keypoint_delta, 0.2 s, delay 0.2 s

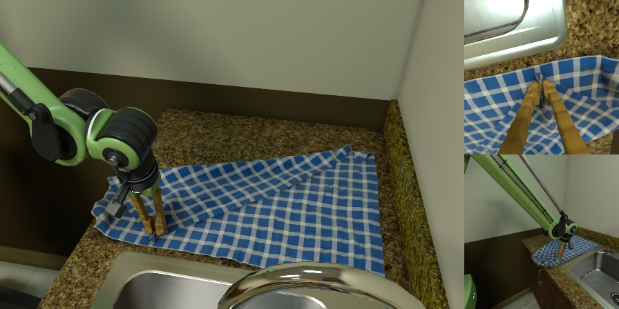R -153 625 604, 4 98 20, -98 0 21, 2. Camera 1555, 0 59 81, 100 0 0

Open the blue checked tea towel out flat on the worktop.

R495462526496500501504500499
